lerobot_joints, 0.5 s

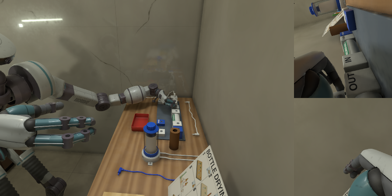R joints 75 34 -4 129 56 -77 96, 685 -141 511, 32 93 -21, 95 -32 1, 119, tips 21 -14 152, 30 130 154, 6 130 155. L joints 49 48 24 56 109 -70 -149, 764 793 86, 95 14 -29, -20 96 -19, 0, tips 21 -45 134, 27 -72 136, 9 -56 79. Torso joints 414. Base. Camera 984 -397 724, -33 84 -44, 93 37 -1
{"right_j1.pos": 74.6, "right_j2.pos": 33.5, "right_j3.pos": -4.3, "right_j4.pos": 129.1, "right_j5.pos": 55.6, "right_j6.pos": -76.7, "right_j7.pos": 95.8, "right_grip.pos": 100, "right_thumb_x.pos": 21.3, "right_thumb_y.pos": -13.6, "right_thumb_z.pos": 151.9, "right_index_x.pos": 29.9, "right_index_y.pos": 129.6, "right_index_z.pos": 153.6, "right_middle_x.pos": 5.7, "right_middle_y.pos": 130.3, "right_middle_z.pos": 154.5, "left_j1.pos": 49.2, "left_j2.pos": 48.0, "left_j3.pos": 24.4, "left_j4.pos": 55.8, "left_j5.pos": 109.4, "left_j6.pos": -70.3, "left_j7.pos": -149.5, "left_grip.pos": 0, "left_thumb_x.pos": 21.4, "left_thumb_y.pos": -45.4, "left_thumb_z.pos": 133.7, "left_index_x.pos": 26.7, "left_index_y.pos": -71.9, "left_index_z.pos": 136.3, "left_middle_x.pos": 8.6, "left_middle_y.pos": -56.1, "left_middle_z.pos": 78.7, "t1.pos": 413.8, "forward.pos": 0.0, "left.pos": 0.0, "turn_left.pos": 0.0}

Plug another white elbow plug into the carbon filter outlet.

{"right_j1.pos": 74.7, "right_j2.pos": 33.5, "right_j3.pos": -4.4, "right_j4.pos": 129.0, "right_j5.pos": 55.5, "right_j6.pos": -76.7, "right_j7.pos": 95.8, "right_grip.pos": 100, "right_thumb_x.pos": 21.2, "right_thumb_y.pos": -13.5, "right_thumb_z.pos": 151.9, "right_index_x.pos": 30.0, "right_index_y.pos": 129.5, "right_index_z.pos": 153.6, "right_middle_x.pos": 5.7, "right_middle_y.pos": 130.2, "right_middle_z.pos": 154.5, "left_j1.pos": 49.2, "left_j2.pos": 47.7, "left_j3.pos": 24.5, "left_j4.pos": 55.4, "left_j5.pos": 109.4, "left_j6.pos": -70.5, "left_j7.pos": -150.0, "left_grip.pos": 0, "left_thumb_x.pos": 27.4, "left_thumb_y.pos": -67.4, "left_thumb_z.pos": 121.7, "left_index_x.pos": 31.7, "left_index_y.pos": -51.1, "left_index_z.pos": 124.2, "left_middle_x.pos": 8.7, "left_middle_y.pos": -56.1, "left_middle_z.pos": 78.4, "t1.pos": 413.7, "forward.pos": -0.1, "left.pos": -0.1, "turn_left.pos": 0.0}
